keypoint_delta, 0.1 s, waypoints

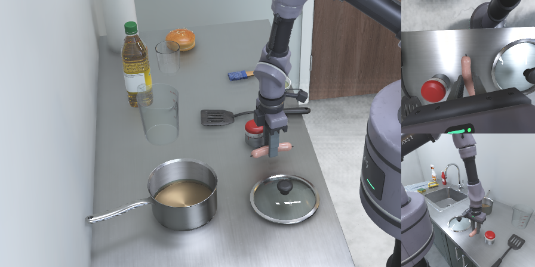R 122 1211 1384, -1 100 0, 29 0 -96, 24. Camera 1254, -4 64 77, 100 6 0

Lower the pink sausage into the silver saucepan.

R470443479504499496501499507
